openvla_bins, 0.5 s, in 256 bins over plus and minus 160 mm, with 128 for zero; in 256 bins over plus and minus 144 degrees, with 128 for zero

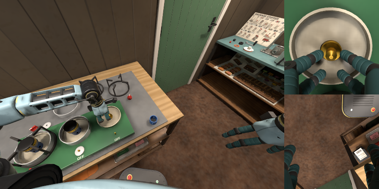R 371 169 369, 0 64 77, -99 -9 7, 112, tips 19 -66 131, 19 66 131, -19 66 131, -19 -66 131. L -211 123 598, 0 64 77, 37 72 -59, 25, tips 19 21 131, 19 -20 131, -19 -17 130, -19 17 130. Base. Camera 611, 0 -64 -77

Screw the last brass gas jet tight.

128 128 128 128 128 128 255 128 128 128 128 128 128 128 128 128 128 128 128 141 134 124 128 93 86 57 128 128 128 128 128 128 128 127 128 128 129 128 128 128 128
